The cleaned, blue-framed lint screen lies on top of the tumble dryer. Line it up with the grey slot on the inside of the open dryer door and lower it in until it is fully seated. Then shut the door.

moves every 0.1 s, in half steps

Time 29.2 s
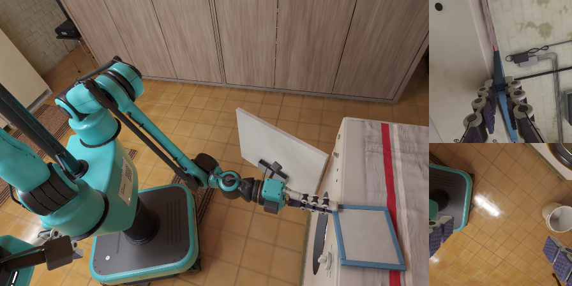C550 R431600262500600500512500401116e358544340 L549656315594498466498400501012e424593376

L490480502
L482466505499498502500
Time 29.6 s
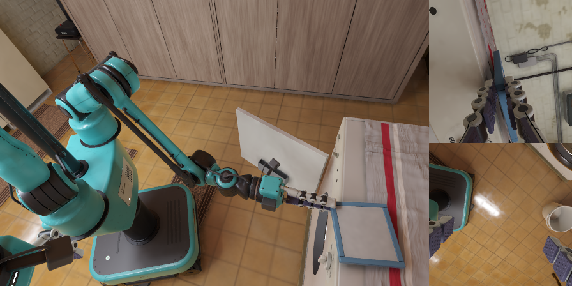C550 R431600262500600500512500401116e358544340 L547652316594499467499400501012e421588377

L445444531497492512500
L428448543495490515500
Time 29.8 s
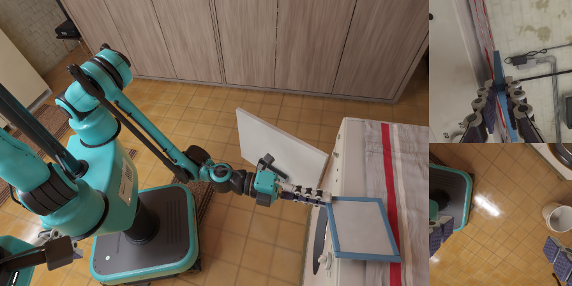C550 R431600262500600500512500401116e358544340 L543648318595501469502400502012e418582378

L415454556493488519500
L401462565491488522500
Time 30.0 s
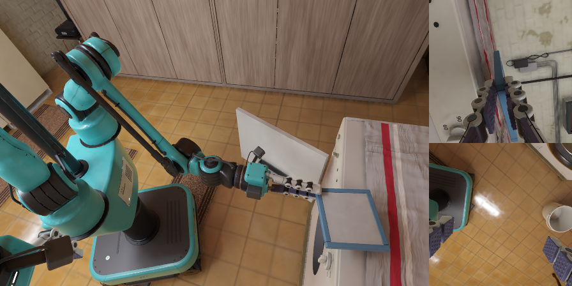C550 R431600262500600500512500401116e358544340 L539645321596504471505400503012e413575381

L394470571490486526500
L393476574491484527500
